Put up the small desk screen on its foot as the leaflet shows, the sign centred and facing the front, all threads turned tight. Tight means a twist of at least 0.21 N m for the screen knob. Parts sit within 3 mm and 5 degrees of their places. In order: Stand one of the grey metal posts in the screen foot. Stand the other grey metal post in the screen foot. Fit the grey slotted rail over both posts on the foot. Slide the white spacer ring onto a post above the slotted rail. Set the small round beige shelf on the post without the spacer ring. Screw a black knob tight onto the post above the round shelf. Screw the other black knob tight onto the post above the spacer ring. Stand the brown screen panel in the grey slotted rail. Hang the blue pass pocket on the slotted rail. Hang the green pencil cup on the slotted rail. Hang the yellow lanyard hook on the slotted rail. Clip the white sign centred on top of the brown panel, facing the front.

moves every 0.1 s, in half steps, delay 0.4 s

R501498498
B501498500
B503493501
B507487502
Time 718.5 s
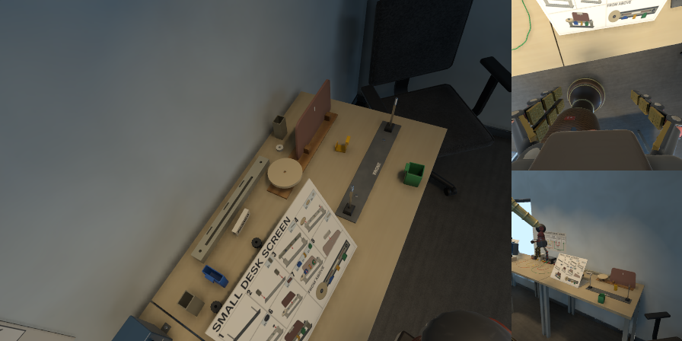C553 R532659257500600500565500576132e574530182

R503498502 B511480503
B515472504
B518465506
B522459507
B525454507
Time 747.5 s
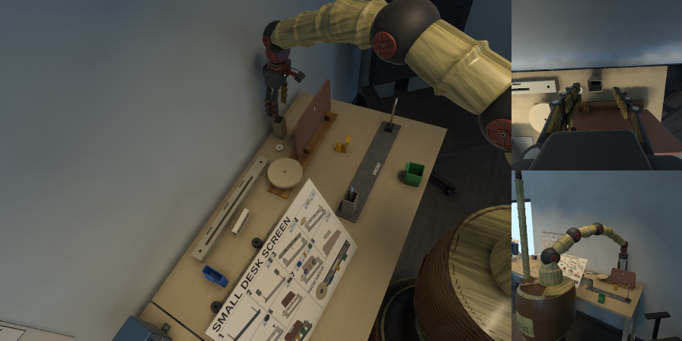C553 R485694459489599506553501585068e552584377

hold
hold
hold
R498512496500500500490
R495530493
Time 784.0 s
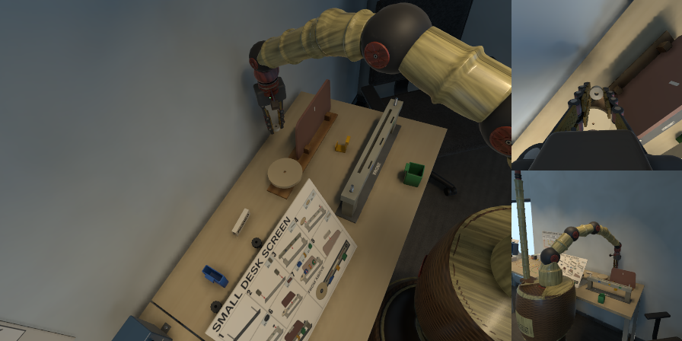C553 R481693441499600501597500523025e547582370

R632462508
R642492508
R641504510
R640508507
R640506507
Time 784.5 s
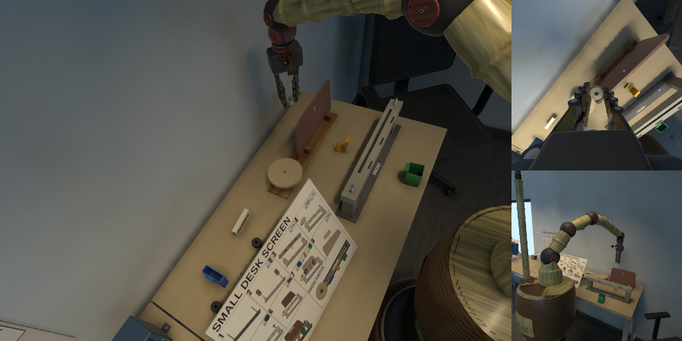C553 R499669442499600501597501523025e559563364

R641506506
R640508507
R640508507
R637508507
R630506507
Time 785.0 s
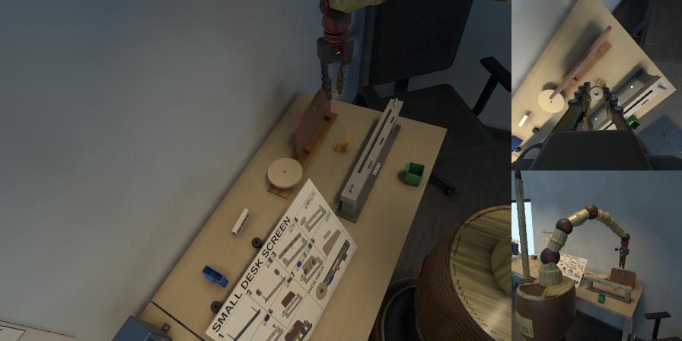C553 R534670445499600500597501523025e577553362

R619506505
R597504503
R576502502
R550500502
R533498501
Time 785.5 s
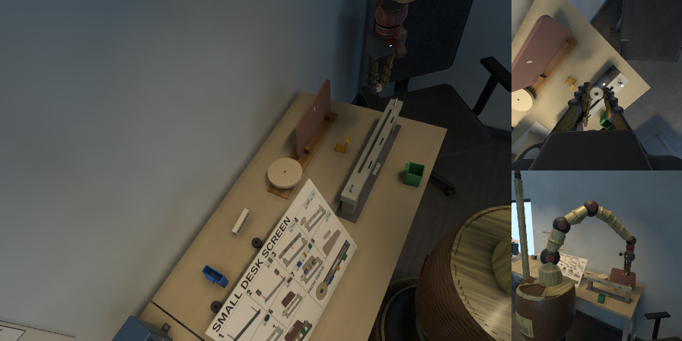C553 R565673448499600500597501523025e592549362

R516498500
hold
hold
hold
R501496496
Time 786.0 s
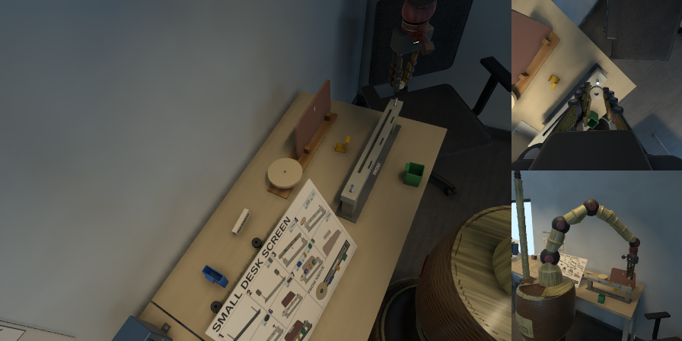C553 R583674449500600500597500523025e600548362

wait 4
R500512500
R499530502498500499500
R500544500
R500544500
R501538496
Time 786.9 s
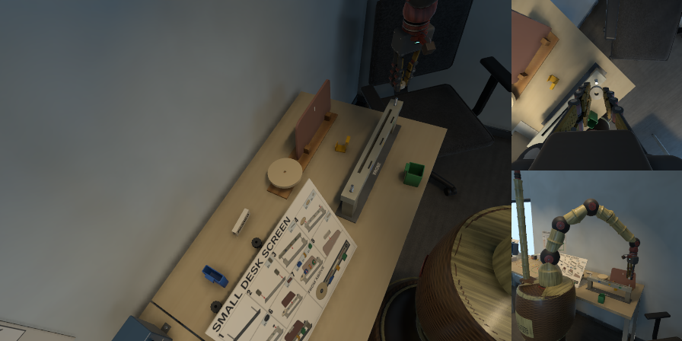C553 R584674449500600500597500523025e600548362

R501524496
R501510496
hold
hold
hold
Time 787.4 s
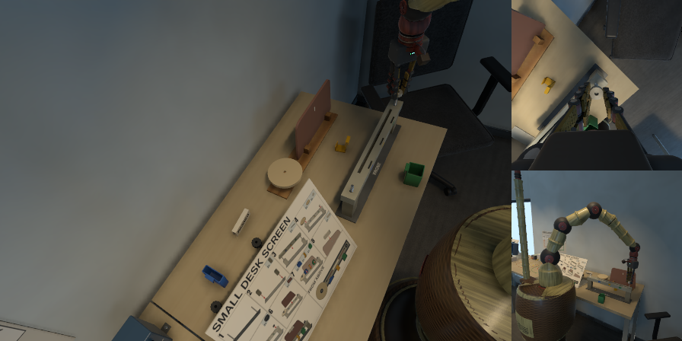C553 R583684450501600499597500523025e599553367

R500498497
R500504497
R500508497
R502508497
R502506497
R501508496
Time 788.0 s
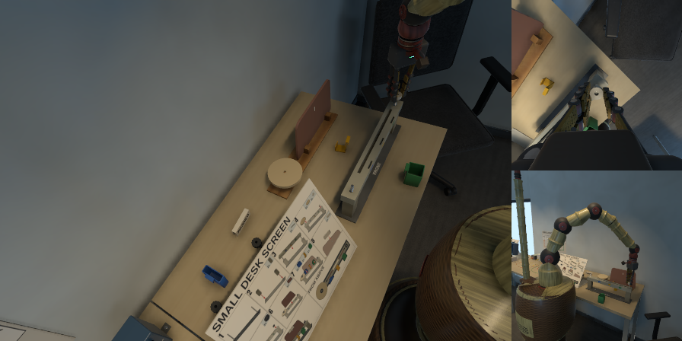C553 R583686450501600499597500523025e599554368

R500508497
R500508497
R500506497
R500508497
R500508497
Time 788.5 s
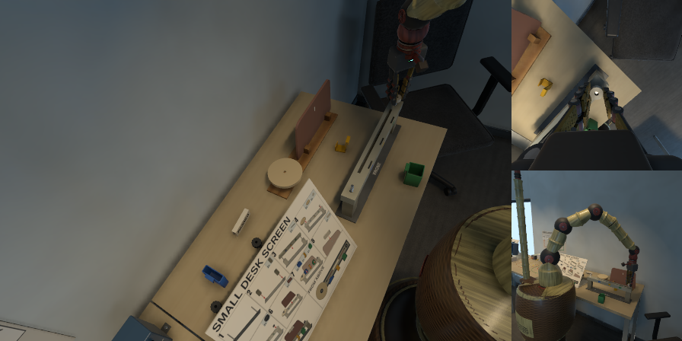C553 R584689450501600499597500523025e599555369

R501508498
R501506498
R501508496
R501508496
R501508496
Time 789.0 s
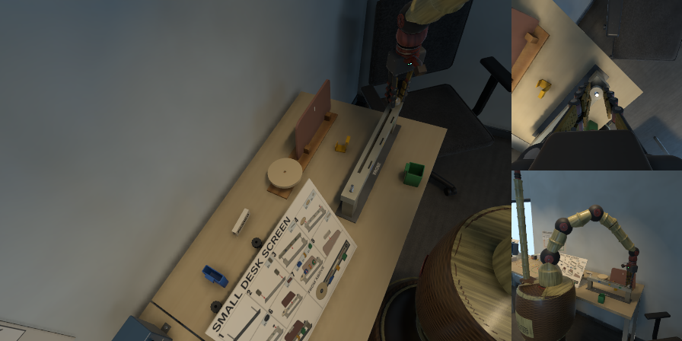C553 R583692450501600499597500523025e598557370

R500504497
R500496497
hold
hold
hold
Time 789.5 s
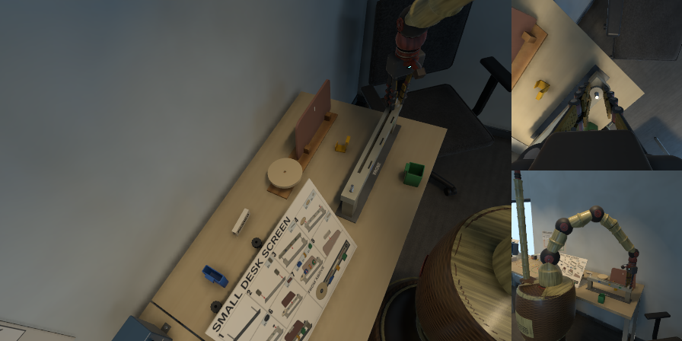C553 R583695450501600499597500523025e598558371

hold
hold
R501496498500500500525
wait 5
R501496496
hold
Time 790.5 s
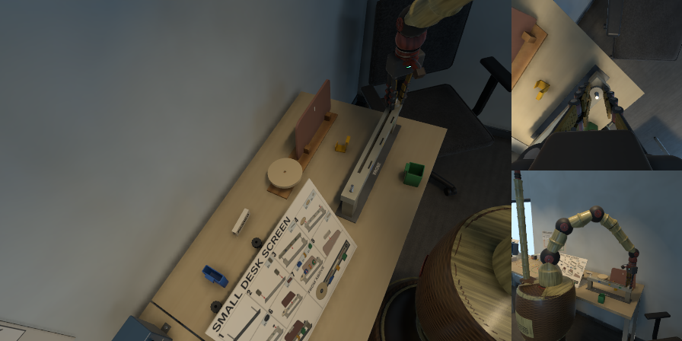C553 R583695450501600499597500523025e598558371

hold
hold
hold
hold
R500472497500500500540
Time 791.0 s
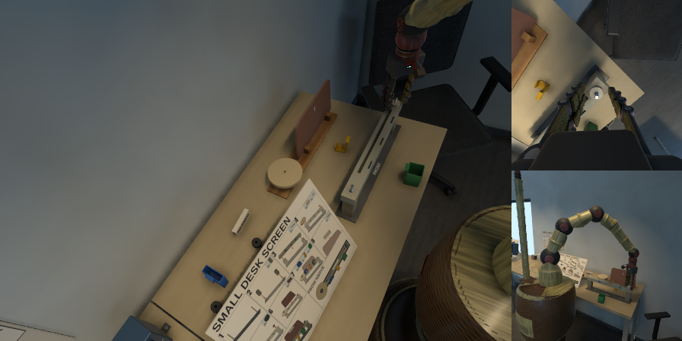C553 R583695450501600499597500523050e598558371

R498444496500500500540
R490412490500500500540
R478402473500498500540
R451426446500494500540
R423468420499492502540
R407512405499490502540
R403532407499490502540
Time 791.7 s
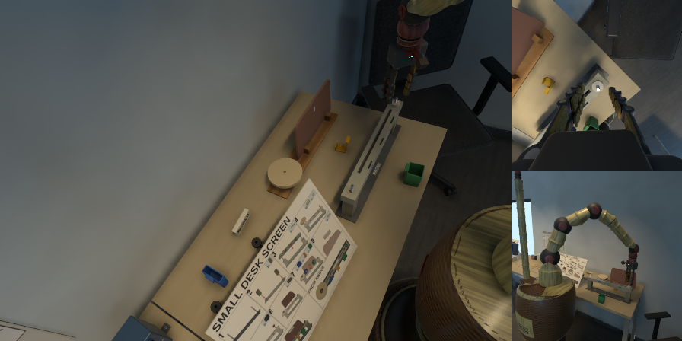C553 R582683449501600499597500523054e599553367

R402542411499488502540
R396542419499490502540
R388540429499490502500
R379538440499490502500
R375536451499490502500
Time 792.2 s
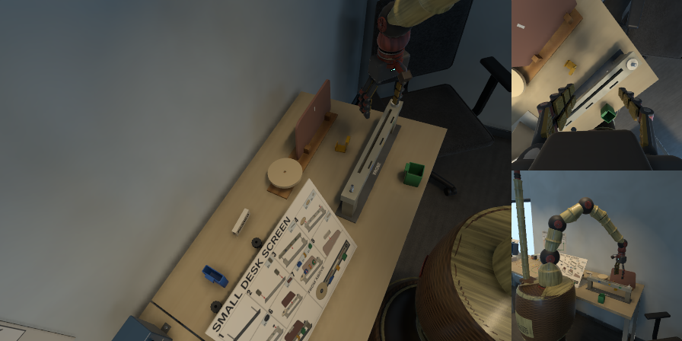C553 R562681429500600500595500530096e592545354

R373534460499492502500
R368532469500492503500
R368532474500492503500
R368532474500492503500
R369530475500492503500
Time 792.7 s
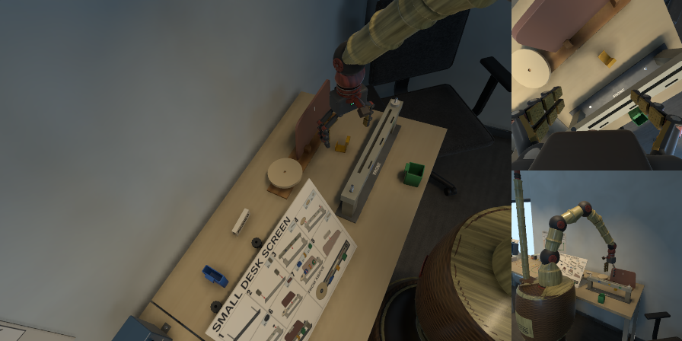C553 R533691414501600499592499538132e577549351

R377530478
R391530479499494504500
R423538484
R451544491500496503500
R478540495
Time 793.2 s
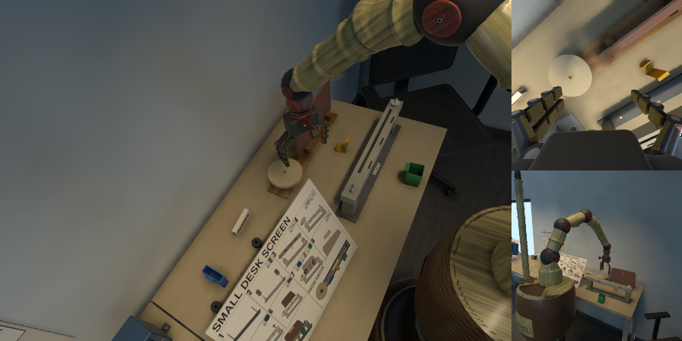C553 R500699407501600500590499544132e558560352

R491528498
R500512500
R503502500500500503500
hold
hold
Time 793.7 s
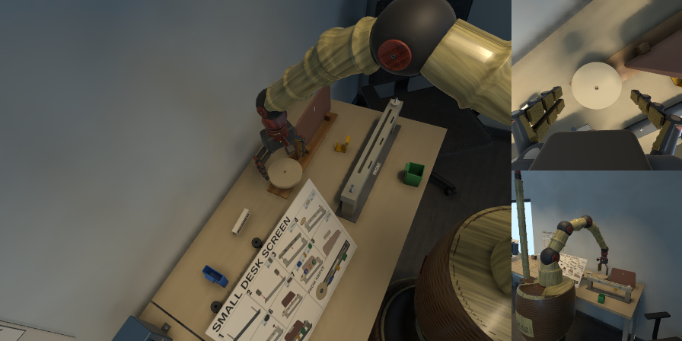C553 R485709405501600499588499547132e546570354

hold
hold
hold
R504496501
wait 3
R501514498
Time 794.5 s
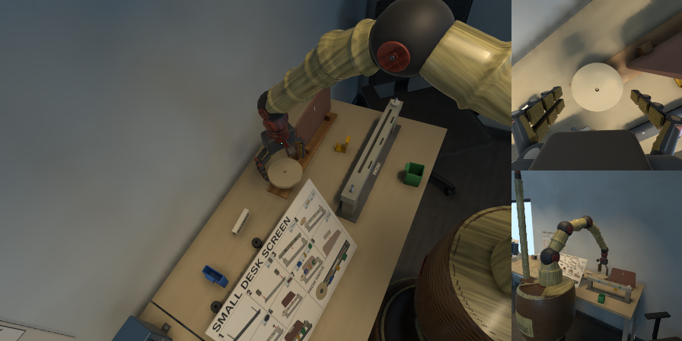C553 R485711405500600499588500547132e546571354

R501530498
R503544500
R503542500503498500500
R504536498
R502524497502500501500
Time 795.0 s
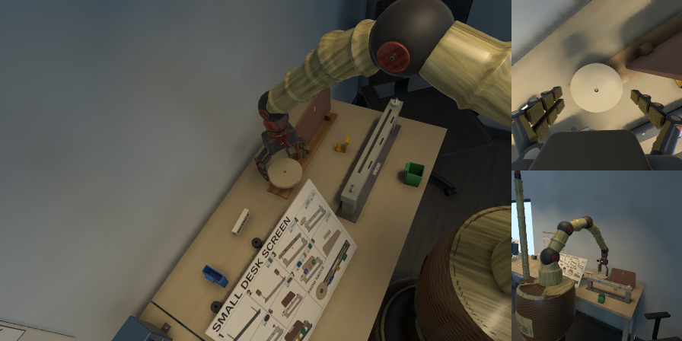C553 R485712405500600499589501547132e546572355

R501510498
hold
hold
hold
R503496500500500500477
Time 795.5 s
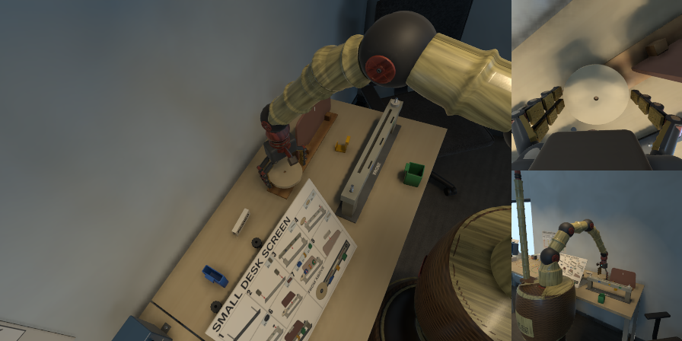C553 R485722405500600500588500547132e543578357

hold
hold
hold
hold
hold
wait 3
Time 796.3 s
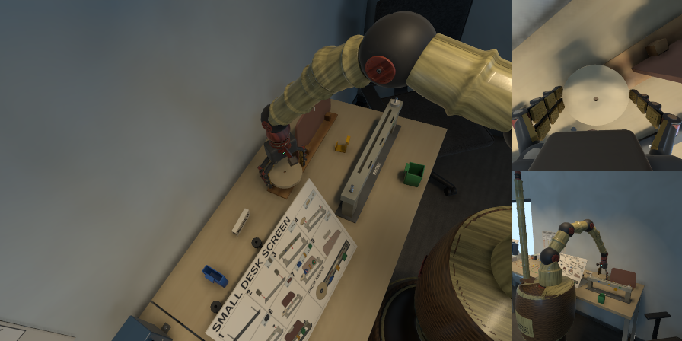C553 R485722405500600500588500547125e543578357

hold
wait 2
R501472498
R503444500
R503402500
R509380495
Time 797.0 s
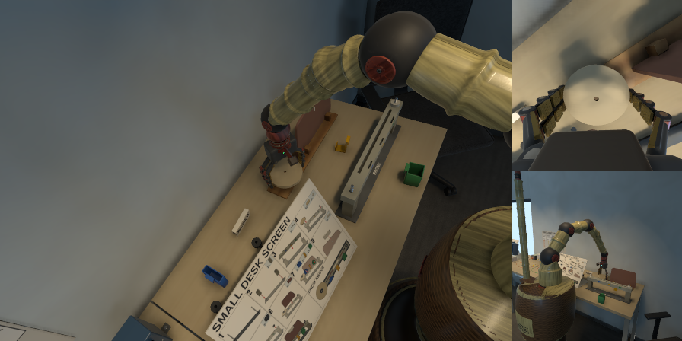C553 R485722405500600500588500547118e543578357

R517362488
R533362475
R550368463
R567380451
R581396440
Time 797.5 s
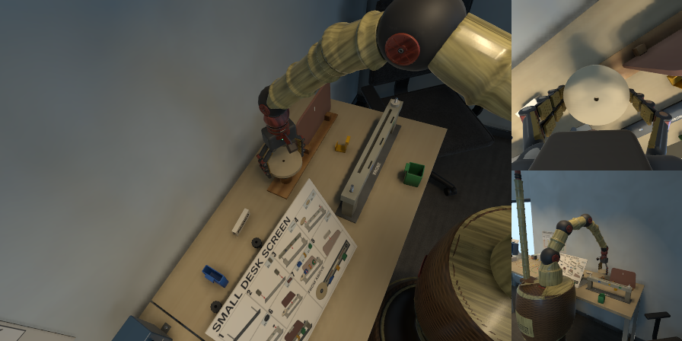C553 R486703404499600501588500547118e548568353

R592406430
R597416427
R598420425
R602432423
R604454422
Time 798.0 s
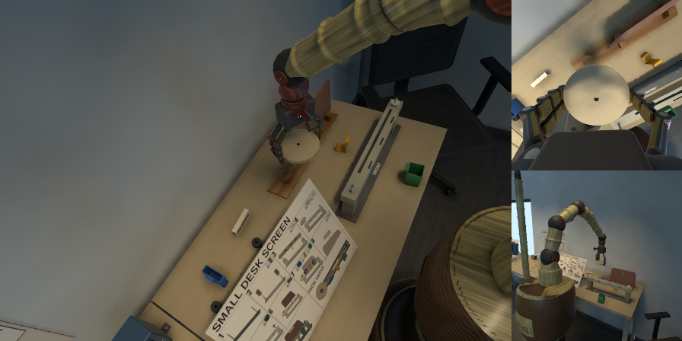C553 R501674393499600501588501547118e565546338

R589514433497502498500
R568574450
R538614472
R513616490
R502598497
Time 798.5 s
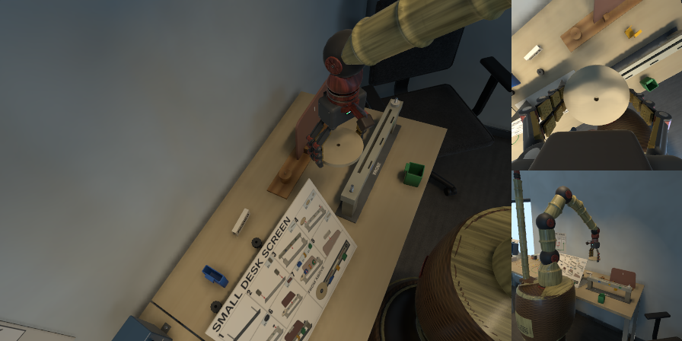C553 R526658375498600501588501547118e589531317

R505576497
R505548497
R505528497
R500510500
hold
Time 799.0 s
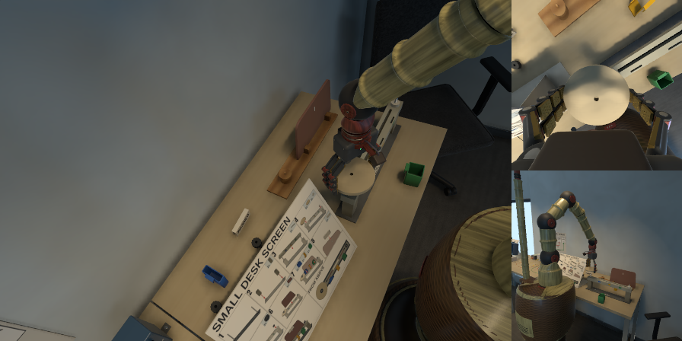C553 R532685370501600499589500546117e584536323

hold
R503496500
hold
hold
hold
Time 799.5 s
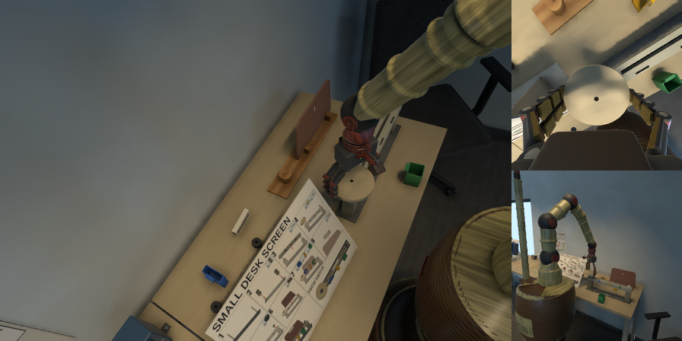C553 R533691370500600500589500546118e580539326

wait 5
R503500500
R504502498499498502500
R505504497
R505504497
R505506497
R504508498
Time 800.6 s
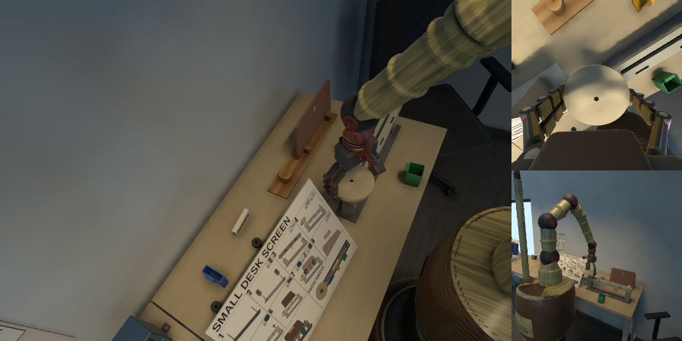C553 R533691370500600500589500546118e581539326

R503508500
R502506501
R500506500
R501508498
R501508498
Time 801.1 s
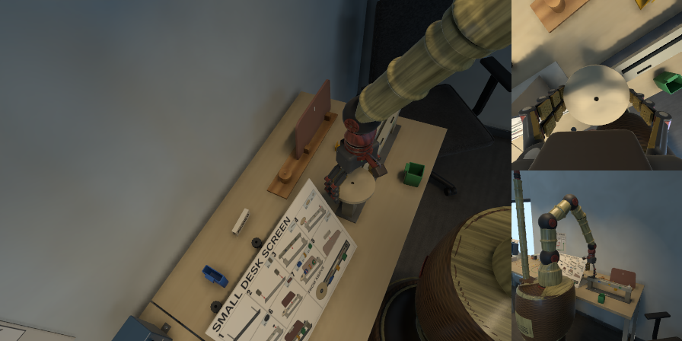C553 R534693369499600499588501547118e580540327

R503506500
R503506500
R503508500
R501508498
R501508498
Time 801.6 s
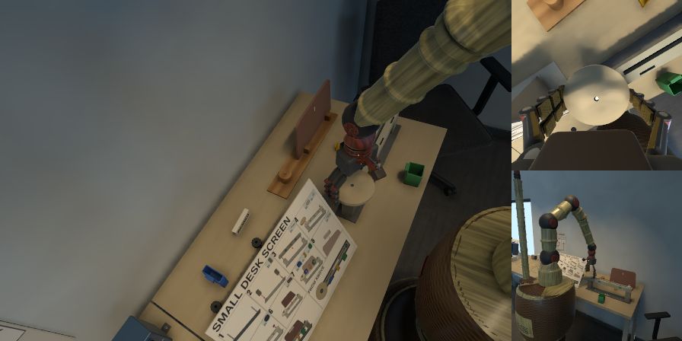C553 R533696369499600499588501547117e578541328

R501508498
R503508500
R503508500
R503506500
R501504498
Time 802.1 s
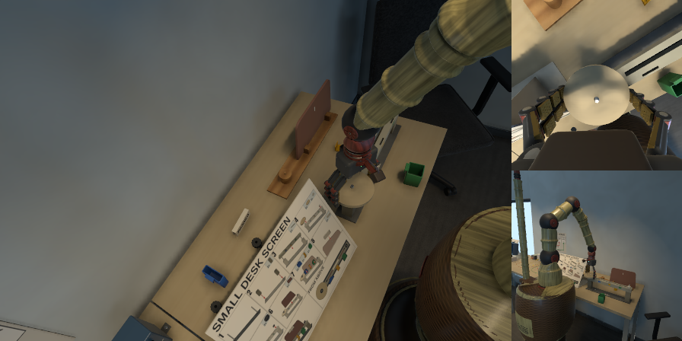C553 R533699369499600499588501547118e577543330

R501496498
hold
hold
hold
hold
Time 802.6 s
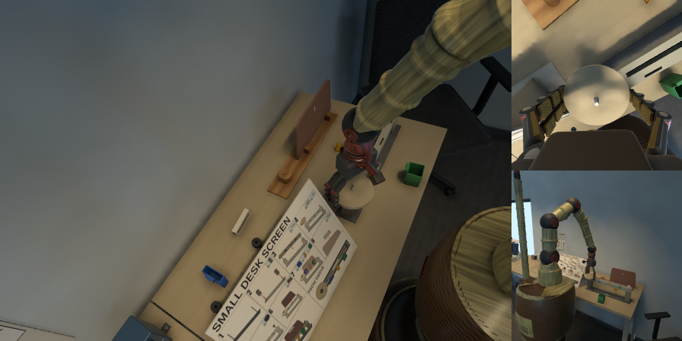C553 R534701369499600499588501547118e576544331

hold
R503498500500500500514
hold
hold
hold
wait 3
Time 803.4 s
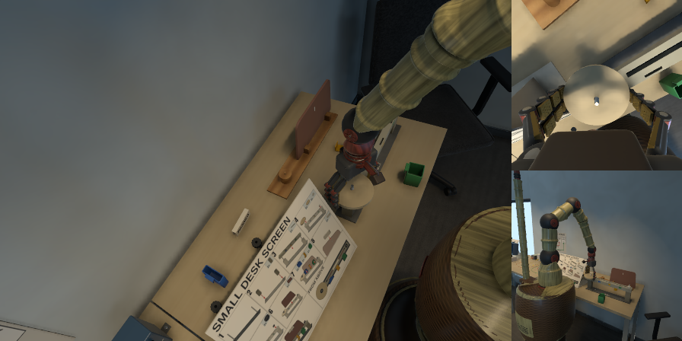C553 R533701369499600499588501547118e576544331

hold
R501494498
R501490498
R500484500
R502478501
R503470500
R503468500
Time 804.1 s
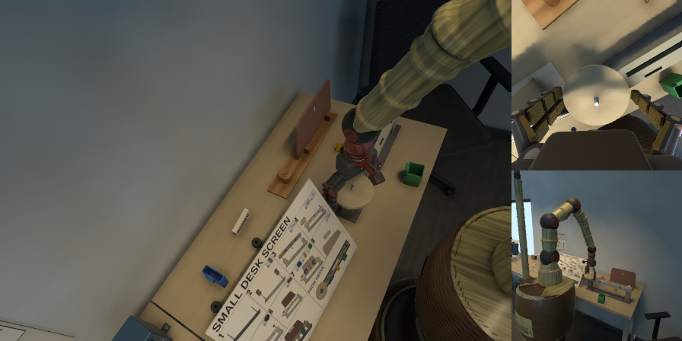C553 R534701369499600499588501547132e576544331

R503470500
R503480500
hold
R501498498
hold
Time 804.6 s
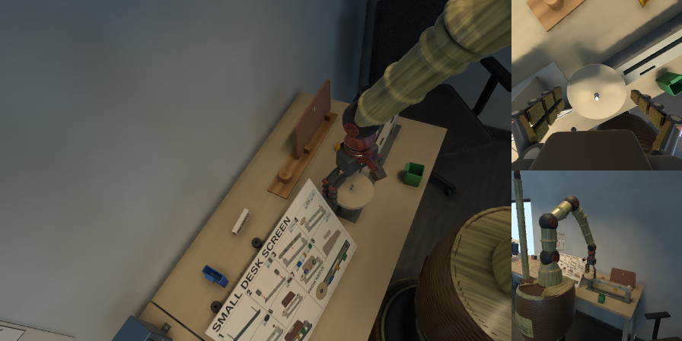C553 R534695369499600500588501547132e579541328

R501496498500500500460
R503480500500500500460
R503456500500500500460
R502424501
R500396500500500500460
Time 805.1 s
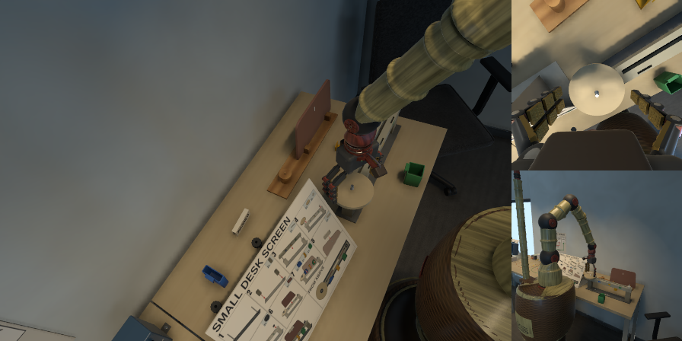C553 R533693369499600499588501547132e580540327

R493376497500496500460
R483368489498490499460
R462376474498478499460
R436392459498464499462
R413422443498450499500
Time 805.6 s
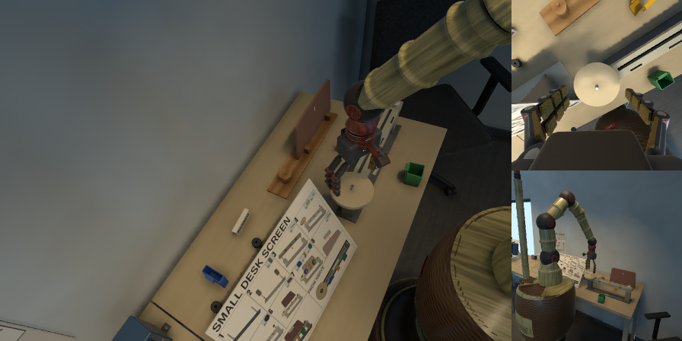C553 R533680369499600500588501547111e587534320

R396452432498440499500
R388476426500436500500
R383486422499434502500
R384490420499434502500
R386492422499432502500
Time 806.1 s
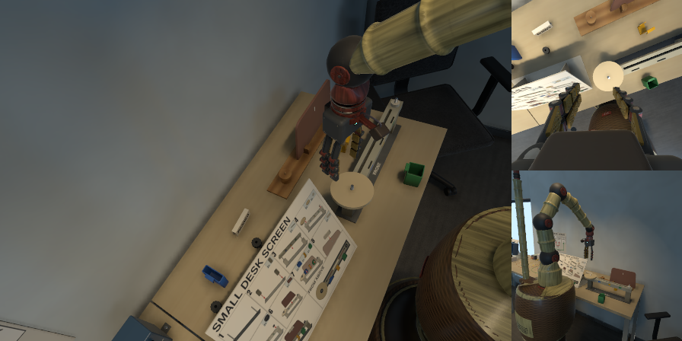C553 R522652361499600500575501566065e594528309

R387494423499432502500
R385494423498434503500
R386494422496434502500
R386494422499432502500
R386492422499432502500
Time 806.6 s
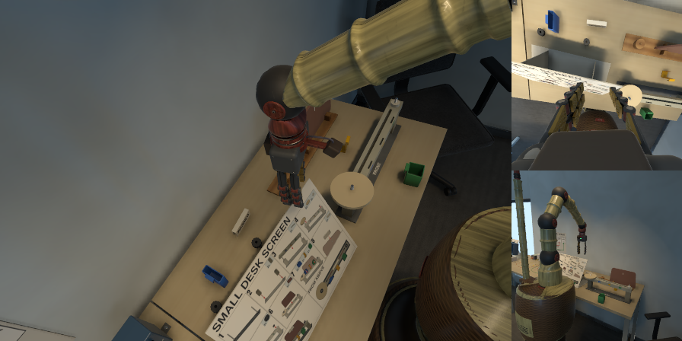C553 R493649342501600501528499596055e580530309

R386492422498434503500
R385496423498434503500
R386500425499434502500
R391522425499436502500
R400548430499440502500
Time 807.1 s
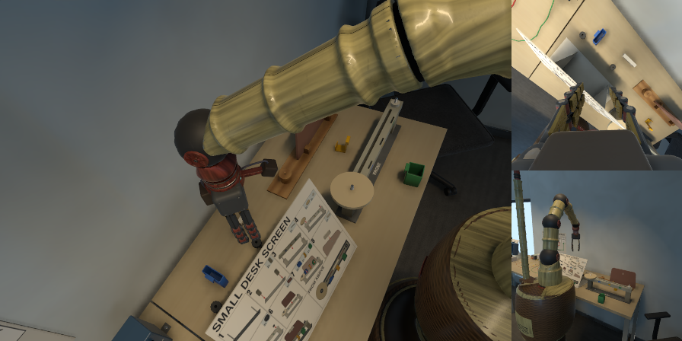C553 R464647322501600501470500596055e560537306

R421584445498452503500
R447608463498468503500
R475626480499482504500
R493634492
R502638497
